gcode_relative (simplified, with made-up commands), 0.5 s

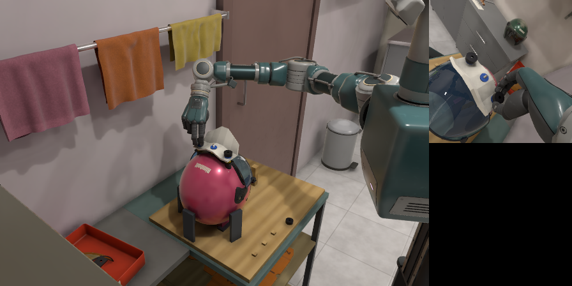R 534 -328 1085, 1 0 -100, 5 100 0, 19, tips 15 30 124, 24 64 124, 6 65 125, -10 43 56, -22 42 51. Base. Camera 330 646 1639, 14 -86 -50, -99 -16 0

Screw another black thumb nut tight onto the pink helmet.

G91 G1 X-0.7 Y1.9 Z0.1 A0.2 B0.6 C-49.1 S4.3
M100 (thumb) 0.0 1.3 -1.0
M100 (index) -0.3 -1.4 0.1
